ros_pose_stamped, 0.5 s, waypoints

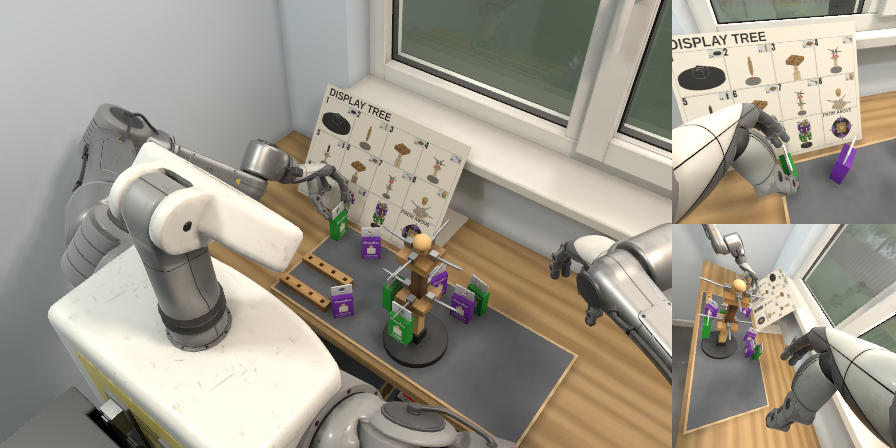R 568 -243 353, 0 0 -100, 64 77 0, 82, tips 11 2 134, 26 99 135, 7 100 135, -11 43 71. L 681 359 109, 3 -50 -87, -100 -6 0, 54, tips 13 -16 134, 26 -86 136, 7 -86 136, -11 -43 71. Base. Camera -141 -380 1192, 51 47 -72, 63 -77 -5
right_pose: {position: {x: 0.5680, y: -0.2426, z: 0.3530}, orientation: {x: -0.342, y: -0.940, z: 0.002, w: 0.001}}
right_gripper: {position: 0.0815}
right_thumb: {thumb_x: 0.0106, thumb_y: 0.0018, thumb_z: 0.1337}
right_index: {index_x: 0.0259, index_y: 0.0995, index_z: 0.1355}
right_middle: {middle_x: 0.0066, middle_y: 0.0996, middle_z: 0.1353}
right_ring: {ring_x: -0.0107, ring_y: 0.0432, ring_z: 0.0712}
left_pose: {position: {x: 0.6811, y: 0.3591, z: 0.1087}, orientation: {x: 0.704, y: -0.662, z: 0.188, w: 0.179}}
left_gripper: {position: 0.0540}
left_thumb: {thumb_x: 0.0128, thumb_y: -0.0156, thumb_z: 0.1343}
left_index: {index_x: 0.0255, index_y: -0.0858, index_z: 0.1357}
left_middle: {middle_x: 0.0070, middle_y: -0.0858, middle_z: 0.1358}
left_ring: {ring_x: -0.0106, ring_y: -0.0435, ring_z: 0.0714}
base: {forward: 0.0000, left: 0.0000, turn_left: 0.000}

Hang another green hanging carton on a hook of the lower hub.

right_pose: {position: {x: 0.5679, y: -0.2430, z: 0.3530}, orientation: {x: -0.342, y: -0.940, z: 0.001, w: 0.001}}
right_gripper: {position: 0.0824}
right_thumb: {thumb_x: 0.0108, thumb_y: 0.0012, thumb_z: 0.1338}
right_index: {index_x: 0.0259, index_y: 0.0994, index_z: 0.1354}
right_middle: {middle_x: 0.0065, middle_y: 0.0997, middle_z: 0.1353}
left_pose: {position: {x: 0.6811, y: 0.3591, z: 0.0707}, orientation: {x: 0.703, y: -0.662, z: 0.188, w: 0.176}}
left_gripper: {position: 0.0542}
left_thumb: {thumb_x: 0.0133, thumb_y: -0.0157, thumb_z: 0.1344}
left_index: {index_x: 0.0255, index_y: -0.0859, index_z: 0.1357}
left_ring: {ring_x: -0.0105, ring_y: -0.0438, ring_z: 0.0713}
base: {forward: 0.0001, left: 0.0000, turn_left: 0.000}
